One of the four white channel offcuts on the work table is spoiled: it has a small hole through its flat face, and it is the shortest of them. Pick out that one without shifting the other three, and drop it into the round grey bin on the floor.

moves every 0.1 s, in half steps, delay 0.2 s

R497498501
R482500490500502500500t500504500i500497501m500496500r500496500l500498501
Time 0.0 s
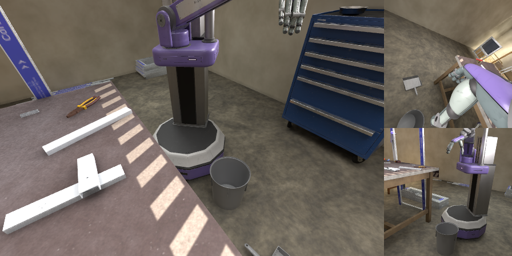C537 R578525412500600500480500402093t515490622i521603619m504605623r487605619l472601598e561483454

R459502474498504499500t500507500i500494502m500493500r500493500l500495503
R435506460498506499500t500510500i500491503m500490500r500490500l500493504
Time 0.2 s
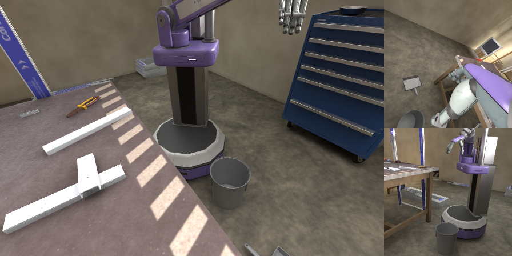C537 R578525412500600500480500402093t515490622i521603619m504605623r487605619l472601598e561483454

R417506451498508499500t500510500i500490503m500489500r500490500l500494503
R408508444499510497500t500511500i500489502m500489500r500490500l501493503
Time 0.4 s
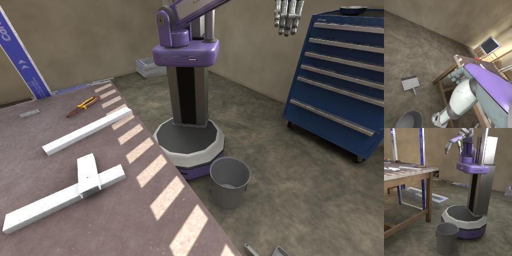C537 R573525408500600500478500402089t515495622i521599620m504600623r488600620l472598600e558484452

R406508443499512497500t500504500i500498500m500499500r500495500
R405508440497514498500t501515500i500493501m500496500r500495500l500495502
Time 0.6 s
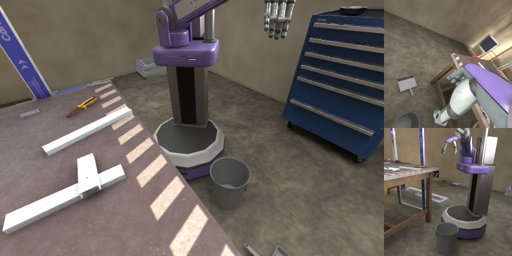C537 R564526403501600499475500403076t515502622i521593622m504593623r488593620l472594602e551485448

R405508440496514499500t500499500i500497500r500499500l500499500
R404508442496514499500t500501500m500495500r500497500l500498501
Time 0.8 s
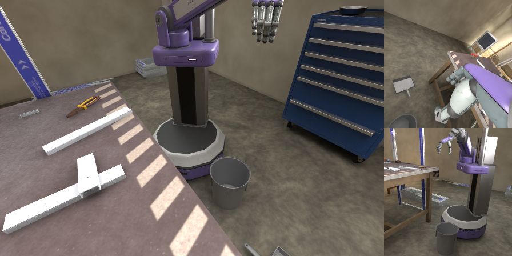C537 R554527397502600500471500404070t515506622i521590622m504591623r488590620l472590604e543486443

R404508442498514499500t500500499i500496500m500499500
R404508442498516499500t501517498i500490500m500495499
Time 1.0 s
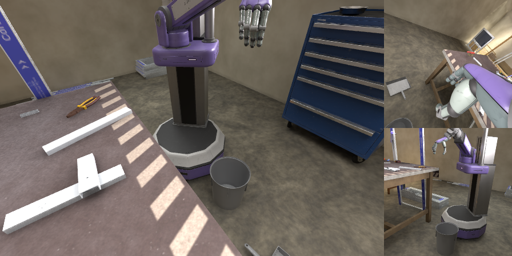C537 R545528390503600498466499406062t515510622i521586623m504588623r488588620l472589604e536487439

R404508442497516498500t499500500i500501500m500499500l500501500
R406508443497516498500t499496500l500499500
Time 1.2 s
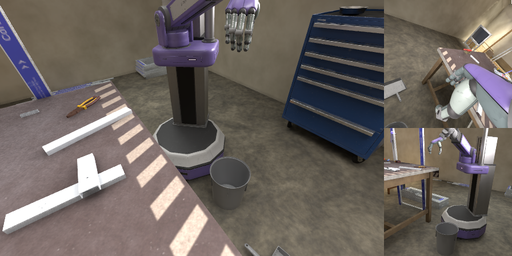C537 R535529384504600498461499408060t515510622i521584623m504587623r488587620l472588605e529488434

R406508443497516498500
R407508441496516499500t500496500l500499500
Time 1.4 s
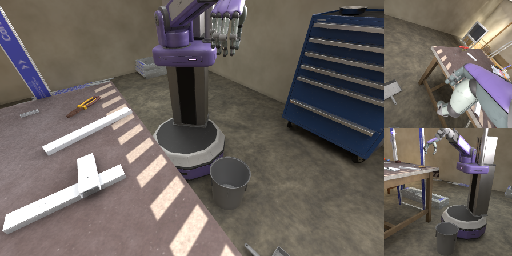C537 R525530378505600497456499410053t515515622i521582623m504585623r488586620l472588605e522488429

R404508442496518499500l500499500
R404508442497518498500l501499501
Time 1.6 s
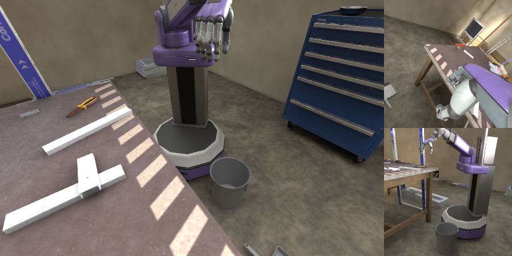C537 R515531372506600496451499413061t515510622i521586623m504586623r488586620l472587605e515489424

R404508442497518498500
R407508441497516498500
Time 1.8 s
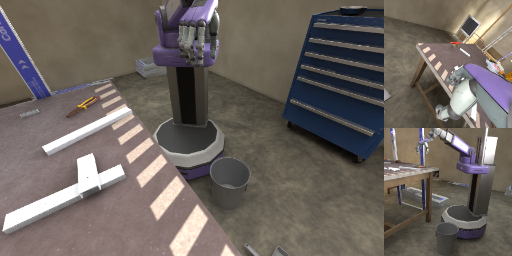C537 R506532366506600495446499416062t515509622i521586623m504586623r488586620l472587605e509490418

R407508441497516498500l499501500
R407508441497516498500
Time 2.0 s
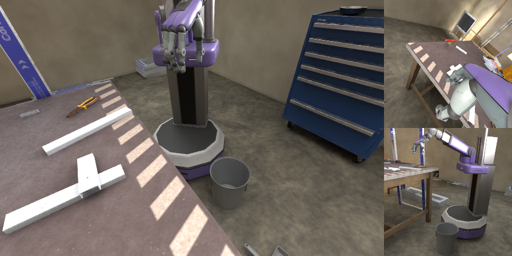C537 R496533360507600494441499419062t515509622i521586623m504586623r488586620l473586605e502491413

R404508442496516499500
R404508442496516499500l500501500
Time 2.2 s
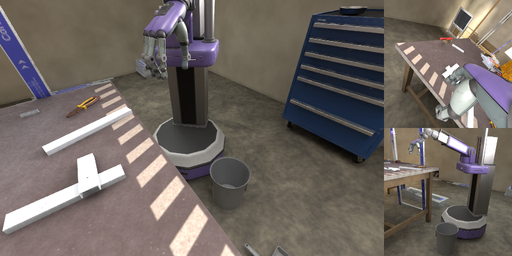C537 R486534353508599492436499423062t515509622i521586623m504586623r488586620l472586605e495491407

R404508442497516498500
R407508441498514499500
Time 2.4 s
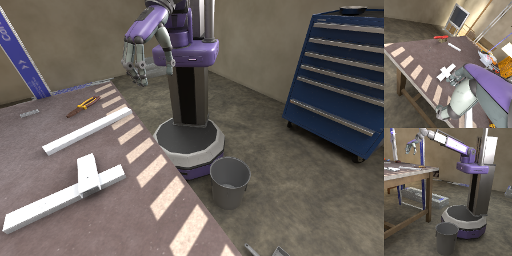C537 R476535347508599491432499426062t515509622i521586623m504586623r488586620l472587605e488492401

R405508440498514499500
R404508442497514501500
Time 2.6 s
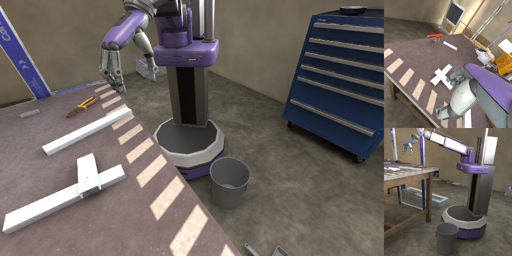C537 R467536341509599490428499430062t515509622i521586623m504586623r488586620l472587605e481493394

R406510443496512499500
R412518444496510499500
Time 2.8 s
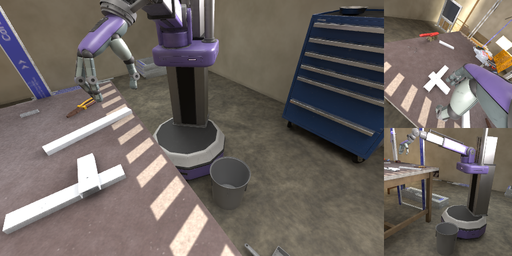C537 R457537335509599490425500434062t515509622i521586623m504586623r488586620l472587605e473494388

R417528448498510499500
R433536456498508499500
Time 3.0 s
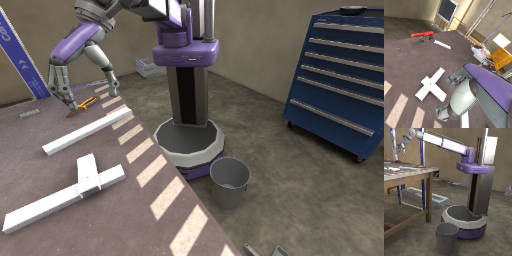C537 R447539329509599488422499437062t515509622i521586623m504586623r488586620l472587605e466494382

R449544468
R471546482
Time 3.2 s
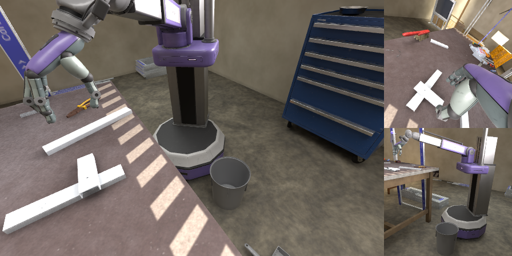C537 R437543323509599488420500440062t515509622i521586623m504586623r488586620l472587605e456498373

R487542494
R497526501
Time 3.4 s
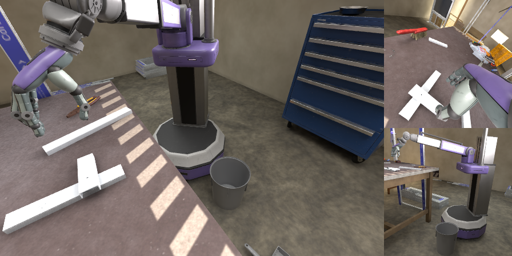C537 R434548320509599487420500440062t515509622i521586623m504586623r488586620l472587605e453503371

R499510502
hold
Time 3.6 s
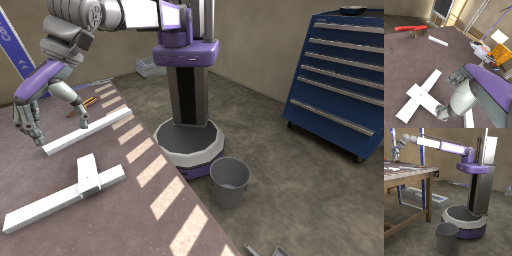C537 R433551320509599487420500440062t515509622i521586623m504586623r488586620l472587605e453505371

hold
R501498503
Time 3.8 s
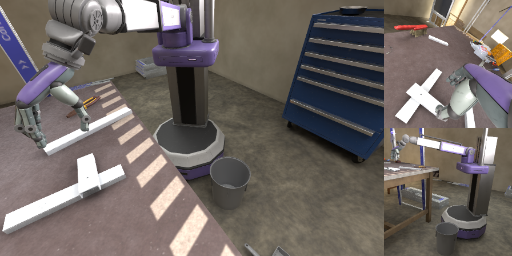C537 R433552320509599487420499440062t515509622i521586623m504586623r488586620l472587605e453506371

hold
hold
R499496504
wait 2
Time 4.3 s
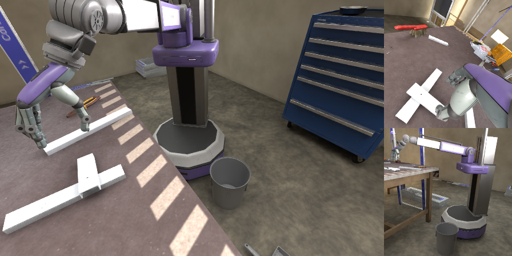C537 R434552320509599487420499440062t515509622i521586623m504586623r488586620l472587605e453506371

R499500502i500498500
R501518498t500503500i500497500m500497500r500497500l500497501
R506538495t500505500i500496500m500498500
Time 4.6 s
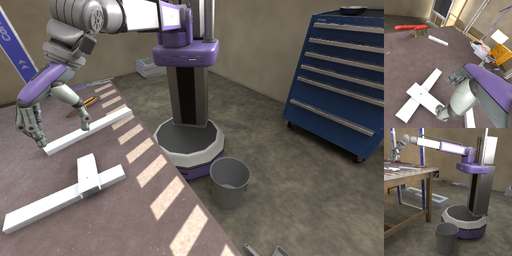C537 R434552320509599487420499440062t515509622i521586623m504586623r488586620l472587605e453506371

R510554490t500501500i500498500m500499500r500500499l500499500
R511562488i500498500m500499500r500499500l500499500
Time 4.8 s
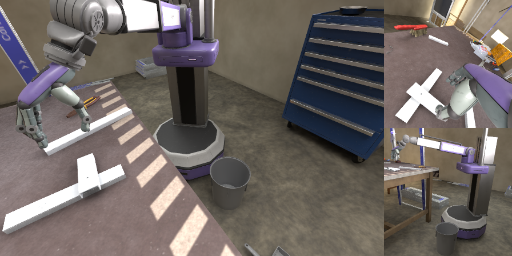C537 R434554320509599487420499440060t515510622i521584623m504585623r488586620l472587605e453507371

R508564491t500507499i500495500m500497499r500499500
R504558498497502501500t501500500i500501500m500499500l500502499
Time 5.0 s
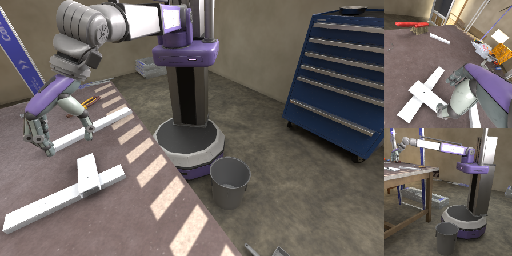C537 R435561318509599487420499440056t515512622i521582623m504584623r488585619l472585606e454515369

R502546501t500500501i500502500l501500500
R499538502t500498500i500497500m500499500r500499500l500504499
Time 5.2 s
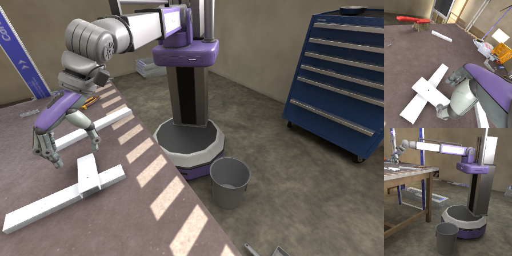C537 R436566317509599487420499440054t515513622i521581623m504583623r488584619l472584606e455518369

R499528502t500503500i500494500m500495500r500495500l500502500
R499520502t500504500l500501500
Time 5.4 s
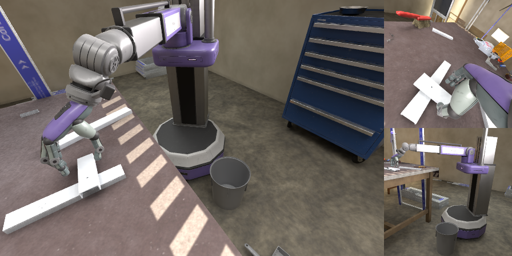C537 R436572317508599486419498441054t515513622i521582623m504583623r488583620l472586605e455523369

R499508502i500495500m500495500r500495500l500498501
Rt500502500i500495500m500495500r500495500l500496501
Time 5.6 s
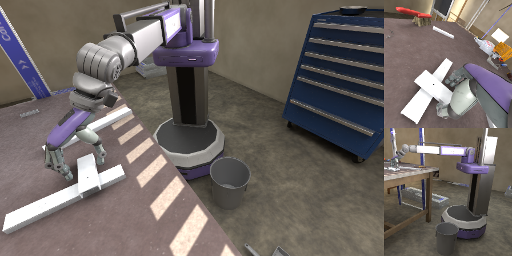C537 R436575317508599486419498441051t515514622i521578623m504581623r488582620l472588605e455526369

Rt500502500m500495500r500495500l500496501
Ri500496500m500495500r500495500l500496501
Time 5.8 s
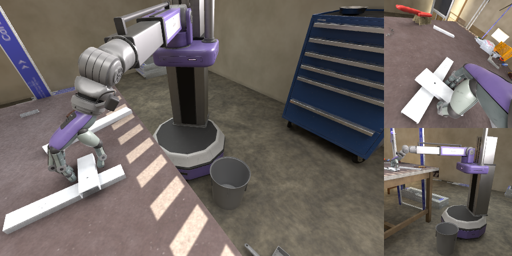C537 R436577317508599486419498441045t515516622i521576623m504578623r488578620l472587605e455527369

Rt500502500i500496500m500495500r500495500l500499500
Rt500503500i500496500m500495500r500495500l500499500
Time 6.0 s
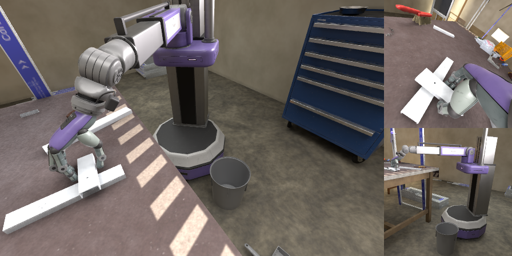C537 R436577317508599486419498441040t515517622i521572623m504573623r488575620l472583606e455527369

Rt499505500i500496500m500495500r500495500l500499500
Rt499505500i500495500m500495500r500495500l500501500
